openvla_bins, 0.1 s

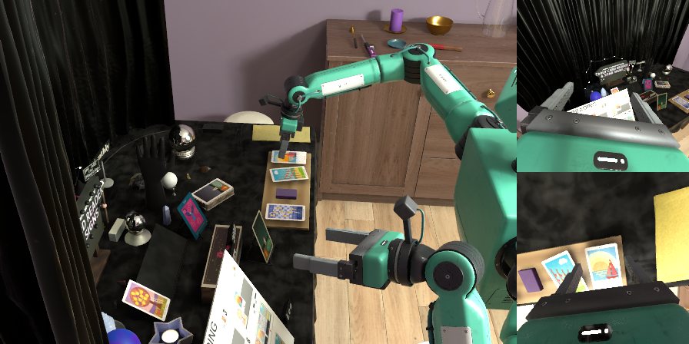R 78 -81 1916, -18 80 58, 9 -57 81, 81. L 94 119 937, -87 -8 49, 50 -25 83, 110. Base. Camera 1857, 0 -81 -58

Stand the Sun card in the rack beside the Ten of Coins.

128 128 127 128 128 128 189 128 128 128 128 128 128 255 128 128 128
